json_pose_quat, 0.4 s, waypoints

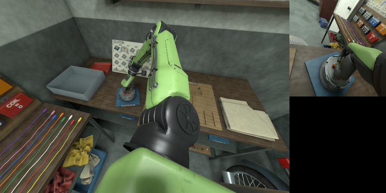R 393 -471 93, -1 1 -100, 43 90 0, 5, tips 17 32 106, 19 59 109, 7 44 74, -10 41 67. Base. Head -66 52. Camera 81 -69 661, 25 -56 -79, -91 -41 0
{"arm": {"position": [0.393, -0.471, 0.093], "rotation": [0.003, -0.219, -0.976, -0.003], "gripper": 0.005, "thumb": [0.017, 0.032, 0.106], "index": [0.019, 0.059, 0.109], "middle": [0.007, 0.044, 0.074], "ring": [-0.010, 0.041, 0.067]}, "base": [0.000, 0.000, 0.000], "head": [-1.153, 0.909]}

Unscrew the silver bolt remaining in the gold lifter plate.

{"arm": {"position": [0.393, -0.471, 0.094], "gripper": 0.000, "thumb": [0.017, 0.040, 0.104], "index": [0.020, 0.049, 0.106], "middle": [0.007, 0.045, 0.074], "ring": [-0.010, 0.041, 0.066]}}
